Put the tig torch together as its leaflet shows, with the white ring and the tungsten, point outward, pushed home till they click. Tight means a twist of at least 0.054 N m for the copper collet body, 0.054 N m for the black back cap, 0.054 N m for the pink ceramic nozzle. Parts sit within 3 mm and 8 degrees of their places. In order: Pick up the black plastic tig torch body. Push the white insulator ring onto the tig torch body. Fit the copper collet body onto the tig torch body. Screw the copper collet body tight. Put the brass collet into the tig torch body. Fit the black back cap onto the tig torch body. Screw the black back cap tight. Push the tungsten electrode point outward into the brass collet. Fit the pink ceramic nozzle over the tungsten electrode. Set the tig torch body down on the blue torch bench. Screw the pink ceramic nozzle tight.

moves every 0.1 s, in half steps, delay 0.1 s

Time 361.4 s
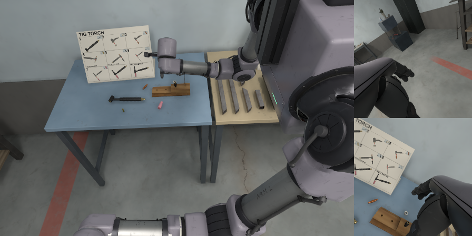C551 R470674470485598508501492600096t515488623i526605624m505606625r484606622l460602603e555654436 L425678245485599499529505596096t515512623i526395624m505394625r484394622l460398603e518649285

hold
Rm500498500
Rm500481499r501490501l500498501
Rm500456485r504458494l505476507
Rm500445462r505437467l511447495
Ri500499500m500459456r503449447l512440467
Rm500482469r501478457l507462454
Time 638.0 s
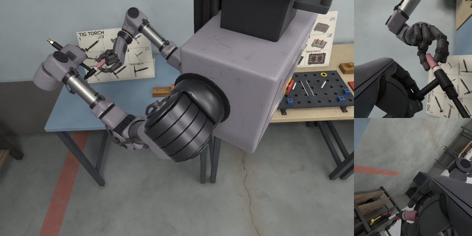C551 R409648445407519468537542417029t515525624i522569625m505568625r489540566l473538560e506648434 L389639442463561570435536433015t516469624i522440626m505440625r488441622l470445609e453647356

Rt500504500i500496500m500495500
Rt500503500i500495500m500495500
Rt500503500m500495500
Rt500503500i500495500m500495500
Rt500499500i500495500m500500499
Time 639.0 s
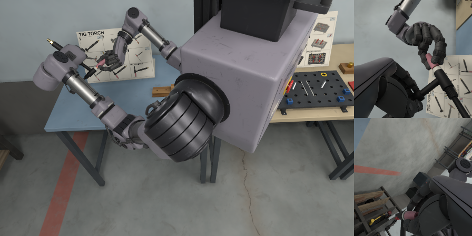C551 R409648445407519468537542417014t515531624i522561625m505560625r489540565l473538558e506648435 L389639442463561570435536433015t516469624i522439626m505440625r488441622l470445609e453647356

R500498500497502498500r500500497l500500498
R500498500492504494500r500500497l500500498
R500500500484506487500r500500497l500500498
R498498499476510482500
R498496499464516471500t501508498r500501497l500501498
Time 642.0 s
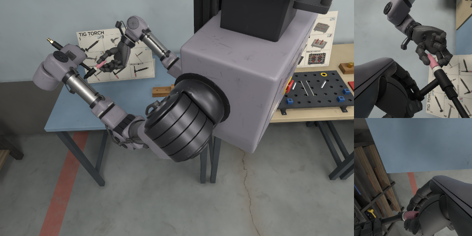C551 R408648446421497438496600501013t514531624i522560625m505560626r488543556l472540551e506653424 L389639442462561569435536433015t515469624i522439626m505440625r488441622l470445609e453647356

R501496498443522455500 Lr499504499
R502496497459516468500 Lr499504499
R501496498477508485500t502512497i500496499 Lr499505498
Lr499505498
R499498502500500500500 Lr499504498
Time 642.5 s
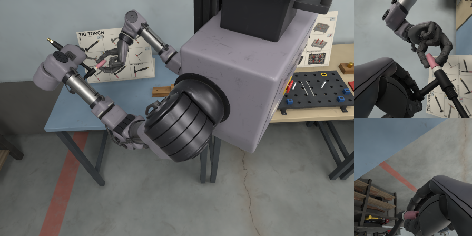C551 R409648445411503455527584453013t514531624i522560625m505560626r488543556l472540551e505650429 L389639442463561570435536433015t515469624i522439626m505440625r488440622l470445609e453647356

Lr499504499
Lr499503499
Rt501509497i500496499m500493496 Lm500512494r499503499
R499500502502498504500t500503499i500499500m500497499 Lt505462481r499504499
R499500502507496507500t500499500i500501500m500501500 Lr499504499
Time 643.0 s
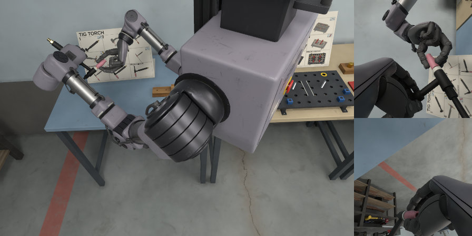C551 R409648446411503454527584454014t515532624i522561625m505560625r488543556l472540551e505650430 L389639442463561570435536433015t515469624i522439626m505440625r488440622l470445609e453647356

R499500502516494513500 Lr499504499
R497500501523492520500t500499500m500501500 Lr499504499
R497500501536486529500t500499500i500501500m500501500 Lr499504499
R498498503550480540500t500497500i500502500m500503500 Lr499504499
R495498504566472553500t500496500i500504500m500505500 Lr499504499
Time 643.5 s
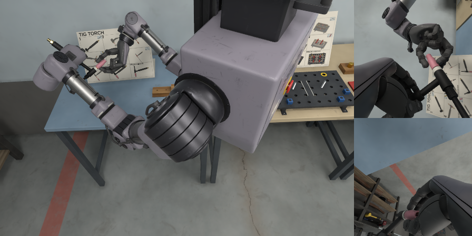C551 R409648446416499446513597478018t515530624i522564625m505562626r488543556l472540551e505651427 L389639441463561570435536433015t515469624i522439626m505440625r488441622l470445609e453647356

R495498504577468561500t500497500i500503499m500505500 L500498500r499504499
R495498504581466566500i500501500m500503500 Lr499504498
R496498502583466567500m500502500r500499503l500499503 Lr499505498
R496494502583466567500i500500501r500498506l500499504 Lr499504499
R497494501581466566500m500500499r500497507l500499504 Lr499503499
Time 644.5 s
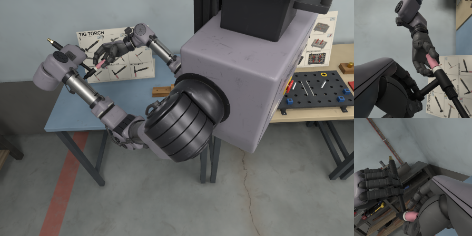C551 R408647445453537420413492548025t515526624i522567626m505567626r489540565l473538558e513657423 L389639441463561570435536433015t515469624i522439626m505440625r488440622l470445609e453647356

R502496497583466567500 Lr499504499
R502496497583466567500 Lr499503499
R503498495580466565500 Lr499504499
R503500495581464563500 Lr499504499
R505500496584464565500 Lt506462481r499504499
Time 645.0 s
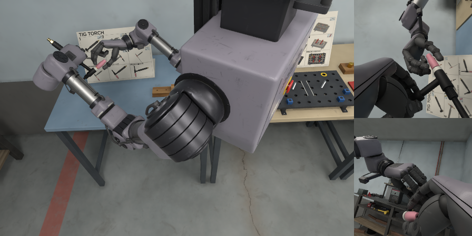C551 R409647445444560444435425484025t515526624i522567626m505567626r489540566l473537559e515656432 L389639441463561570435536433015t515469624i522439626m505440625r488440622l470445609e453647356

R505502496583464567500 Lr499504499
R505504496583464567500 Lr499504498
R504504498582464564500 Lt505462481r499504499
R504506498582464564500 Lr499504499
R503506499584464565500 Lr499503499
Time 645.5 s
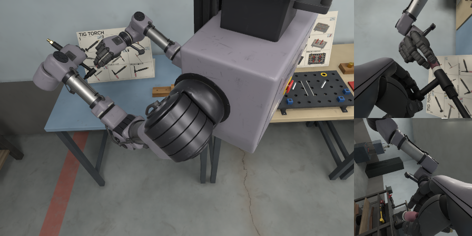C551 R409647445421553468498446416025t515526624i522567626m505567626r489540566l473537559e510650438 L389639442463561570435536433015t516469624i522439626m505440625r488441622l470445609e453647356

R503506499582464564500 Lr499504499
R502504501576468560500 Lr499504499
R499506502570472553500 Lr499504499
R499506502560476544500
R499502502541482532500 Lr499504499
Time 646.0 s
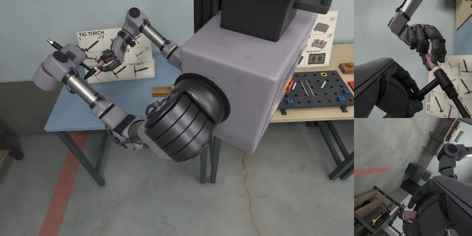C551 R409648445408524471535525410025t515526624i522567626m505567626r489540566l473537559e506648436 L389639441463561570435536433015t516469624i522439626m505440625r488441622l470445609e453647356

R499500502522490517500 Lr499504499
Lr499504498
Lr499505498
Lr499504499
Rt500501500i500498500m500497500 Lr499503499
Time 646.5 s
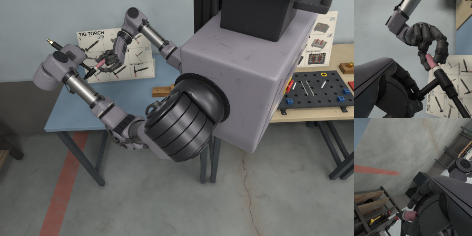C551 R409648445407518468537542417025t515526624i522567626m505567626r489540566l473537559e505648435 L389639441463561570435536433015t516469624i522439626m505440625r488441622l470445609e453647356

R500498500500498500500t500505500i499494500m500494500 Lt504462481r499504499
R499498502498498499500
R499498502496500495500t500504500i499494499m500494499
R500498500493502493500t500504500m500494499
R500498500484506487500t500501500i500498500m500499500
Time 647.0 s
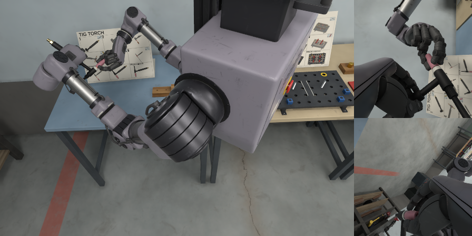C551 R409647445408520467539539416016t515530624i522561625m505560626r489540566l473537559e505647435 L389639442463561570435536433015t516469624i522439626m505440625r488441622l470445609e453647356

R500498500476510482500t501506498i500497499m500498498r500500499
R500498500464516471500t501511496i500495498m500495497r500500497l500500498
R498496499452522461500t501513496i499493498m500494497
R498494499436528448500r500500497l500500497
R497494501425532439500r500500497
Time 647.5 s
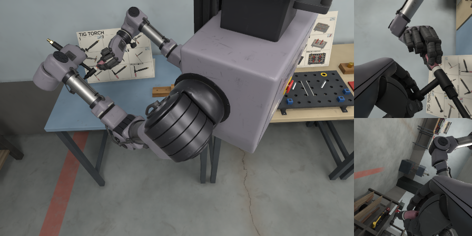C551 R409647445411535471530497405014t515532624i522561625m505560625r489540563l473537557e506647437 L389639442463561570435536433015t516469624i522439626m505440625r488441622l470445609e453647356

R499494502420534435500m500493498l500500498
R497494501420536435500r500500497l500500498
R496496502420536433500
R496498502417536433500m500494497r500501497l500501498
R495498504419536434500
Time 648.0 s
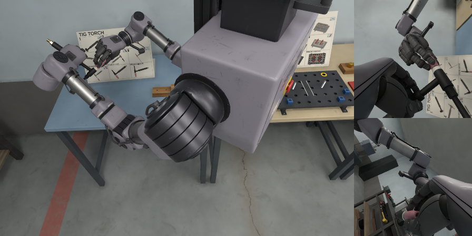C551 R409647445431560460475428435013t515532624i522560625m505560626r489540559l473537554e510650439 L389639441463561570435537433014t516469624i522439626m505440625r488441622l470445609e453647356

R497500505421534434500
R497500505420536433500r500501499l500501498
R495502504420536433500
R496504502419536434500
R498504503418536432500t502512497r500501499l500501499
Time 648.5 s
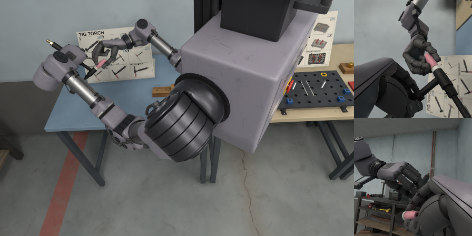C551 R408646446451555432419442511013t515532624i522560625m505560625r488542557l473539552e514655432 L389639441463561570435537433015t516469624i522439626m505440625r488441622l470445609e453647356

R498506503420536433500 Lr499504498
R498506503420536433500 Lr499504498
R500506500418536432500 Lr499504499
R500504500421534434500 Lr499503499
R500506500418534432500 Lr499504499
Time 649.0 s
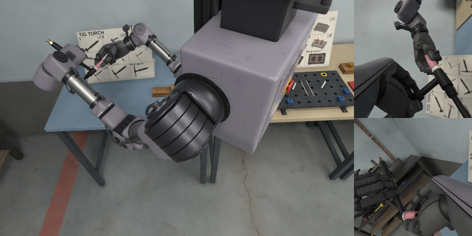C551 R408647446450524417421526555013t515532624i522560625m505560625r488542556l472540551e513657423 L389639441463561569435536433014t516469624i522439626m505440625r488441622l470445609e453647356

R501504498418534432500
R503504499418534432500
R502504497418534432500
R502502497418534432500
R503500495420534435500
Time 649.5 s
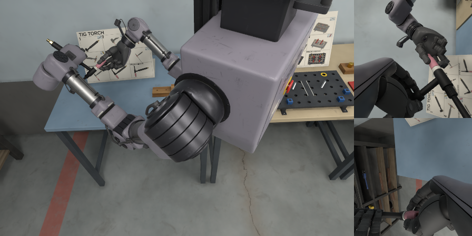C551 R408648446430499429477595522013t515532624i522560625m505560625r488543556l472540551e507654423 L389639442462561569435536433015t516469624i522439626m505440625r488441622l470445609e453647356

R503498495422532437500
R502498497430528442500 Lr499505498
R501496498444522454500 Lr499505498
R502496497459516468500 Lm500512495r499504498
R501498498478508483500 Lr499504499
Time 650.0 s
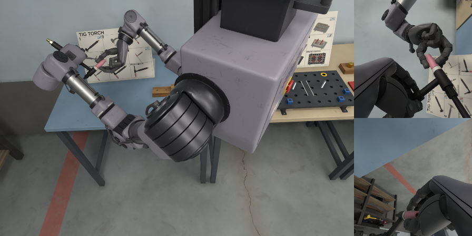C551 R408648446413503452525588460013t515532624i522560625m505560625r488543556l472540551e504650429 L389639442462561570435536433015t516469624i522439626m505440625r488441622l470445609e453647356

R500500500492502494500 Lr499504499
Lr499504499
Lr499505498
R499498502502500501500t501509497i500495498m500495498 Lr499505498
R499498502504498505500t500503499i500498499m500498499 Lr499504498
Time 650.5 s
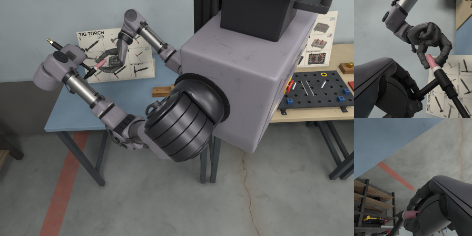C551 R409648446412504453529584453013t515532624i522560625m505560625r488543556l472540551e504649430 L389639442463561570435536433015t516469624i522439626m505440625r488441622l470445609e453647356

R500498500507496507500t500499500i500501500m500501500 Lr499504499
R499500502516494513500 Lr499503499
R497500501523490520500t500499500m500501500 Lr499503499
R499500502535486530500t500499500i500501500m500501500 Lr499504499
R498500503548480539500t500497500i500502500m500503500 Lr499504499
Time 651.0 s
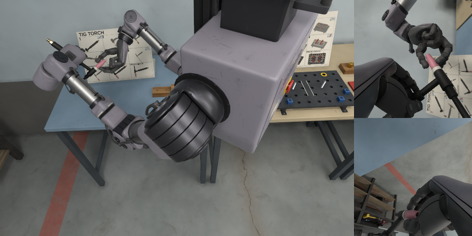C551 R408647446415500448520593468017t515530624i522563626m505562625r488543556l472540551e504650429 L389639441463561570435536433015t516469624i522439626m505440625r488441622l470445609e453647356

R495500504564472552500t500496500i500504500m500504500 Lm500512494r499504499
R492498504575468564500i500503500 Lr499504499
R495498504580466567500t500499500m500502500 Lr499504498
R498496503583466567500i500501500r500499502l500499502 Lr499504498
R496496502583466567500m500501500r500499505l500499504 Lr499504498
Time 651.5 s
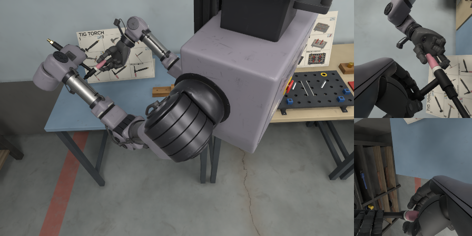C551 R408647446434502425467589531025t515527624i522567626m505566625r488542556l472540551e507653423 L389639441463561570435536433015t516469624i522439626m505440625r488441622l470445609e453647356

R497494501580466567500r500499505l501498505 Lr499503499
R498494499580464567500r500499506l500499505 Lr499503499
R498494499580464567500r500499505l500499504 Lr499503499
R498496499582466568500r500499504l500500503 Lr499503499
R499496497582466568500 Lr499503499
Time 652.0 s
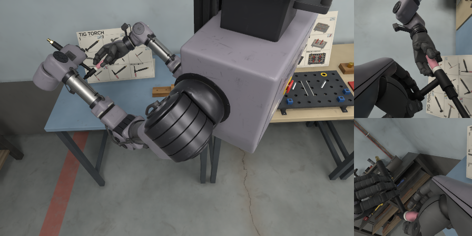C551 R408646446453530417416512552025t515527624i522567626m505567625r489540564l473538558e512657423 L389639441463561570435536433015t515469624i522439626m505440625r488440621l470445609e453647356

R502496497582466568500r500500501l500500501 Lr499503499
R502494497580464567500 Lr499503499
R502496497581464566500 Lr499503499
R503498495582464568500 Lr499503499
R505500496580464567500 Lr499503499
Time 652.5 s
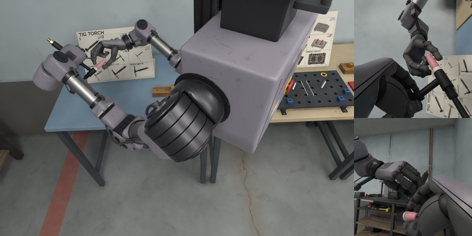C551 R408646445449558437425433499025t515527624i522567626m505567625r489540566l473538559e514656431 L389639442463561570435536433015t515469624i522439626m505440625r488440621l470445609e453647356

R505502496580466567500 Lr499503499
R505500496581464566500 Lr499503499
R505502496583464567500 Lr499503499
R504504498583464567500 Lr499503499
R504506498583464567500 Lr499503499
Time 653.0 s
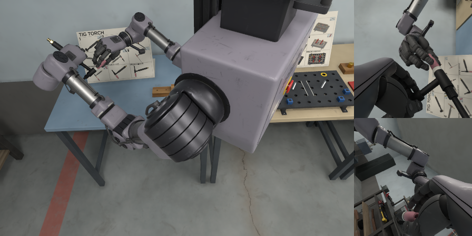C551 R409647445426557464486435426025t515527624i522567626m505567625r489540566l473538559e511651438 L389639442463561570435536433015t515469624i522439626m505440625r488440621l470445609e453647356

R503506499581464566500 Lr499503499
R502506501581464566500 Lr499503499
R502506501577466561500 Lr499503499
R499504502569470555500 Lr499503499
R499502502557474545500 Lr499503499
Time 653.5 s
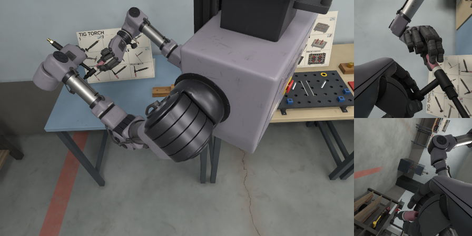C551 R409647445409530471534510406025t515527624i522567626m505567625r489540566l473538559e506647438 L389639441463561570435536433015t515469624i522439626m505440625r488440621l470445609e453647356

R499502502541482532500 Lr499503499
R499500502522490517500 Lr499503499
Lr499503499
R499500502502500501500 Lr499503499
Lr499503499
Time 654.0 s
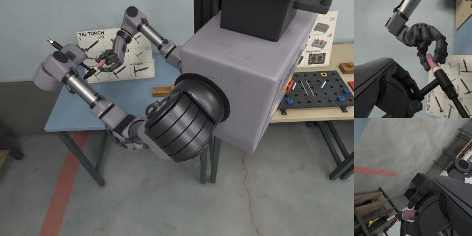C551 R409647445408519466539541418025t515527624i522567626m505567625r489540566l473538559e505647435 L389639442463561570435536433015t515469624i522439626m505440625r488440621l470445609e453647356

Lr499503499
Rt500501500i500497500m500498500 Lr499503499
R500502500497502501500t500504500i499493499m500495500 Lr499503499
R498502499t500504500m500495500 Lr499503499
R500502500495504497500t500504500i499494500m500495500 Lr499503499
R500498500492504494500t500504500i500501500m500495500 Li498523490r499503499
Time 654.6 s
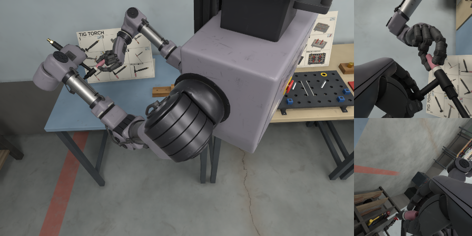C551 R409648445407518467538540417017t515530624i522562625m505562625r489540566l473538559e505648435 L389639441463561570435536433015t515469624i522439626m505440625r488440621l470445609e453647356

R500498500486506488500t501500500i500499500m500499500 Lr499503499
R498498499476510482500t501505499i500497499m500498499 Lr499503499
R498498499464516471500t501509497i499494498m500496497r500500497l500500497 Lr499503499
R499496497450520460500 Lr499503499
R498494499434526447500t501509498i500494499m500494498r500500497 Lr499503499
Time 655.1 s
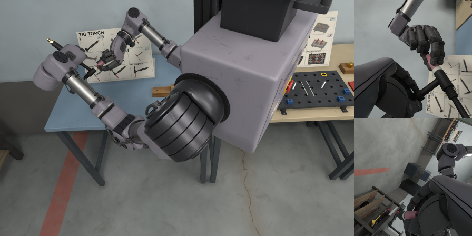C551 R409648445409529471533511406015t515531624i522561625m505561625r489540564l473538558e506648436 L389639442463561570435536433015t515469624i522439626m505440625r488440621l470445609e453647356

R497494501424532440500t501510498m500493498r500500497l500500498 Lr499503499
R497492501419534434500t501511497i499494498l500500498 Lr499503499
R497494501417534433500t501513496i499493497m500493497r500500497l500500498 Lr499502499
R496496502417536433500r500501497l500501498 Lr499502499
R495498504417536433500l500501498 Lr499502500
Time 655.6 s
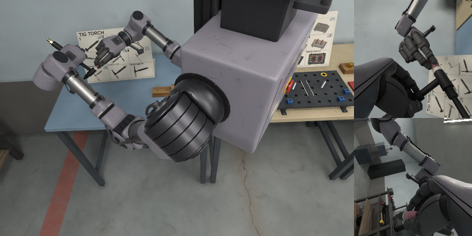C551 R408647445426556464488436424013t515532624i522560625m505560625r489540560l473538554e509649439 L389639442463561570435537433014t515469624i522439626m505440625r488440621l470445609e453647356

R495498504418534436500t502513496r500501497l500501498 Lr499502500
R495498504419534434500 Lr499502500
R497500505417536433500 Lr499503499
R497502505417536433500r500501499l500501499 Lr499503499
R496504502417534433500 Lr499503499
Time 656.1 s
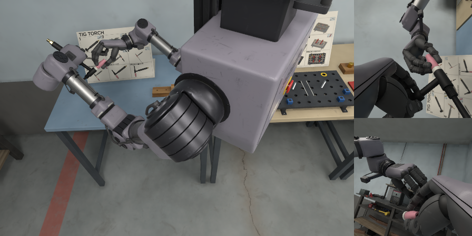C551 R408647445447557438428431498013t515532624i522560625m505560625r488542556l473539552e514655433 L389639442463561570435537433014t516469624i522439626m505440625r488441621l470445609e453647356

R496504502419532434500 Lr499503499
R498504503420534433500 Lr499503499
R499506502420534433500 Lr499503499
R500506500420532433500 Lr499503499
R500506500418532432500 Lr499503499
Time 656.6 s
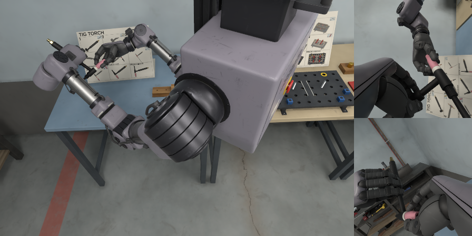C551 R408647446451529418415507553013t515532624i522560625m505561625r488543556l472540551e514658424 L389639441463561569435536433015t516469624i522439626m505440625r488440621l470445609e453647356

R502506501419534434500 Lm500513494r499503499
R503506499419534434500 Lr499503499
R503504499418534432500 Lr499503499
R501502498419532434500 Lr499503499
R502502497417532433500 Lr499503499
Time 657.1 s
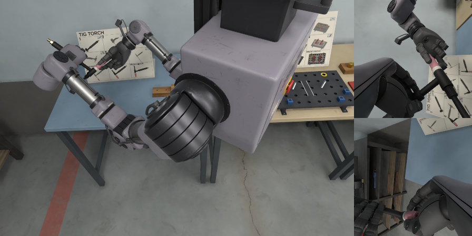C551 R408648446433501425464587533013t515532624i522560625m505561625r488543556l472540551e509655421 L389639441462561569435536433015t515469624i522439626m505440625r488440622l470445609e453647356

R503502495419532434500 Lr499503499
R502500497422532437500 Lr499503499
R502498497429528444500 Lr499503499
R504498498443522455500 Lr499503499
R501498498457516467500 Lr499503499
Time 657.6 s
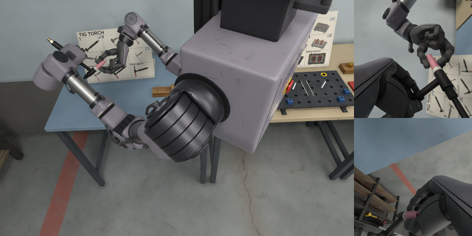C551 R408648445414500450520592466013t515532624i522560625m505561625r488543556l472540551e505651427 L389639442463561570435536433015t515469624i522439626m505440625r488440622l470445609e453647356

R500498500477508485500 Lr499503499
Lr499503499
Rt502511497i500495499l500501499 Lr499503499
Rt502510497i500496499m500494497 Lr499503499
Rt501507498i500497499m500496498 Lr499503499
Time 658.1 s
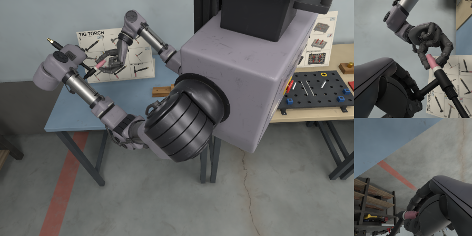C551 R408648445411502454527583452014t515532624i522560625m505561625r488543556l472540551e505650430 L389639442463561570435536433014t515469624i522439626m505440625r488440622l470445609e453647356

R499498502503500502500t500502499i500499499m500498499l500499501 Lr499503499
R499500502508498506500t500499500i500499500m500500501 Lr499503499
R499500502516494513500i500500499m500501500 Lr499503499
R499500502523490520500t500499500i500500499 Lr499503499
R499500502535486530500t500499500i500501500m500501500 Lr499503499
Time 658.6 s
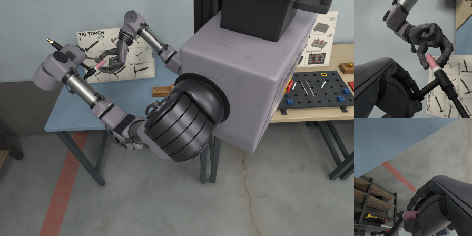C551 R408648446413501451523589461017t515530624i522562625m505562626r488543556l472540552e505650429 L389639442463561570435536433014t515469624i522439626m505440625r488440621l470445609e453647356

R496500502548480539500t500497500i500502500m500503500 Lr499502500
R495500504562474551500t500497500i500503500m500504500 Lr499502500
R495498504575470561500 Lr499503499
R496498502581468563500 Lr499504499
R496496502581468563500i500501500m500501500r500498504l500499503 Lr499504499
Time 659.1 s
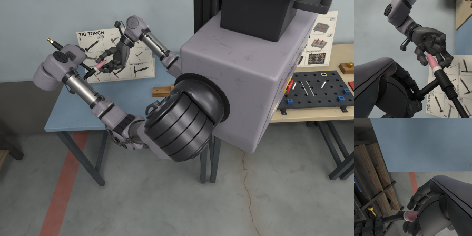C551 R408648446428497431481597516024t515527624i522565625m505566626r488543556l472540552e506653424 L389639441463561570435536433015t515469624i522439626m505440625r488440622l470445609e453647356

R496496502581468566500r500497506l500498505 Lr499503499
R497494501581468566500i500501500r500497507l500498505 Lr499504499
R498494499581470566500r500500506l500499504 Lt505463482r499504499
R498494499581470566500l500500503 Lr499503499
R500494500580470565500 Lr499504499
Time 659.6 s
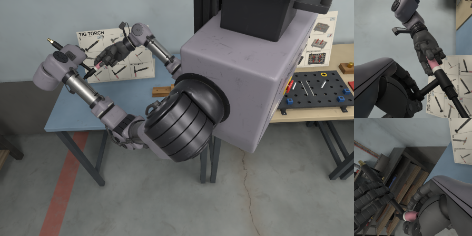C551 R408647445447521418425534557025t515527624i522566625m505567626r489540564l473537558e511657421 L389639441463561570435536433015t515469624i522439626m505440625r488440622l470445609e453647356

R501496498580468567500r500500501 Lr499504499
R502496497580468567500 Lr499504499
R502496497579470566500 Lr499504499
R502496497580470567500r500500501 Lr499504499
R503500495579470566500 Lr499504499
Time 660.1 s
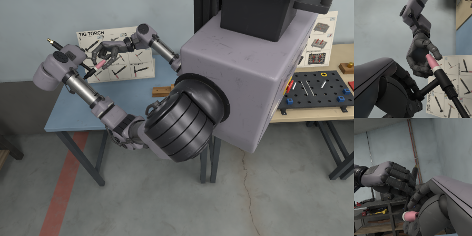C551 R408647445448550431419446522025t515527624i522566625m505567626r489540566l473538559e515658427 L389639441463561570435536433015t515469624i522439626m505440625r488440622l470445609e453647356

R503500495577468568500 Lr499504499
R504500498579466569500 Lr499504499
R504500498577466568500 Lr499504499
R504504498577466565500 Lr499504499
R504504498580464567500 Lr499504499
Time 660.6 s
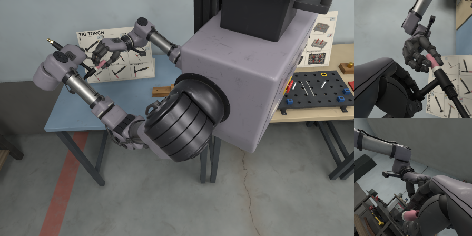C551 R408647445430554454471419449025t515527624i522566625m505567626r489540566l473538559e513653437 L389639442463561570435536433015t515469624i522439626m505440625r488440622l470445609e453647356

R503504499580462567500 Lr499504499
R502504501579462566500 Lr499505499
R500504500578460563500 Lr499505498
R500504500576462560500 Lr499505498
R500504500567468554500
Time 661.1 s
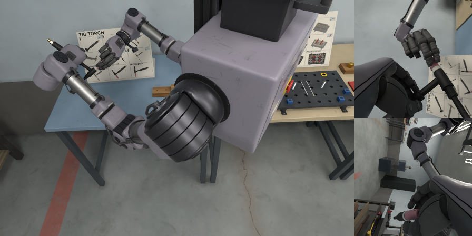C551 R408648445415536461534480408025t515527624i522566625m505567626r489540566l473538559e505644442 L389639442463561570435536433015t516469624i522439626m505440625r488441622l470445609e453647356

R501504503553474542500 Lt505462482r499504499
R499500502540480531500 Lr499504499
R499498502523490515500
hold
R500502500500500500500
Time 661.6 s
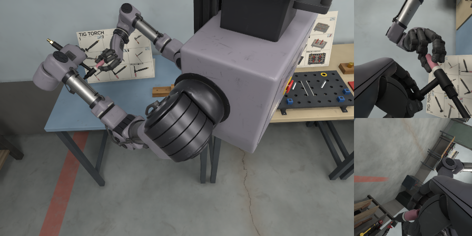C551 R408648445413526457549527417025t515527624i522566625m505567626r489540566l473538559e501641440 L389639442463561570435536433015t516469624i522439626m505440625r488441622l470445609e453647356

hold
hold
R500498500501498498500t500501500m500498499
Rt500504500i500497500m500494499
R500498500498500496500m500495500
